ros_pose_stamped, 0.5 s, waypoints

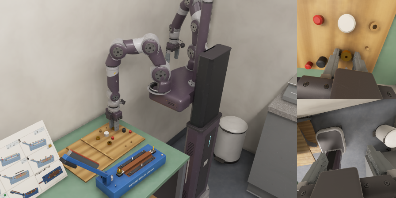R 304 -279 252, 0 0 -100, 0 -100 0, 94. L 254 347 26, -1 0 -100, 100 -7 -1, 34. Base. Camera -810 1409 1127, 52 -68 -51, -77 -63 5
right_pose: {position: {x: 0.3042, y: -0.2790, z: 0.2522}, orientation: {x: -1.000, y: 0.000, z: 0.001, w: 0.000}}
right_gripper: {position: 0.0940}
left_pose: {position: {x: 0.2539, y: 0.3472, z: 0.0261}, orientation: {x: -0.732, y: -0.682, z: 0.004, w: 0.002}}
left_gripper: {position: 0.0336}
base: {forward: 0.0000, left: 0.0000, turn_left: 0.000}

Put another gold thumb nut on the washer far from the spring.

right_pose: {position: {x: 0.3034, y: -0.2785, z: 0.2526}, orientation: {x: -1.000, y: 0.000, z: 0.001, w: 0.000}}
left_pose: {position: {x: 0.2538, y: 0.3472, z: 0.0263}, orientation: {x: -0.732, y: -0.682, z: 0.004, w: 0.002}}
left_gripper: {position: 0.0236}
base: {forward: 0.0001, left: 0.0000, turn_left: 0.000}
